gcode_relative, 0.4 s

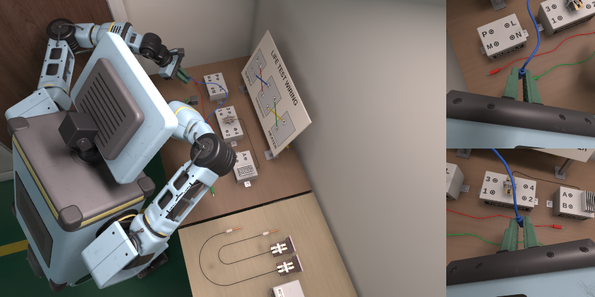R 501 15 118, 62 -27 -73, -8 -95 29, 11. L 570 237 116, 42 -40 -81, -81 -56 -14, 10. Base. Camera 152 -481 1169, 30 32 -90, 79 -61 4

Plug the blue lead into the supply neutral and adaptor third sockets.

T1 G91 G1 X55.1 Y19.9 Z-3.7 A10.3 B-11.9 C-15.2 S0.0
T2 G91 G1 X27.5 Y-9.5 Z-4.5 A-11.2 B-1.7 C9.0 S0.0
